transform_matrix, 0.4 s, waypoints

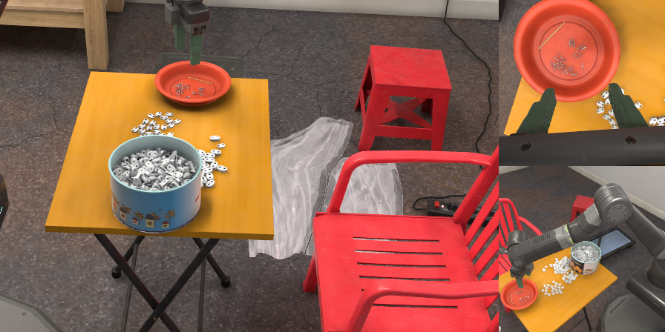R 463 522 120, 0 0 -100, 50 -86 0, 60. Camera 545 -931 969, 4 78 -62, 100 0 5
matrix: 0.864 0.504 0.001 0.463 0.504 -0.864 0.001 0.522 0.001 0.000 -1.000 0.120; gripper: 0.060

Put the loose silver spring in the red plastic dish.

done
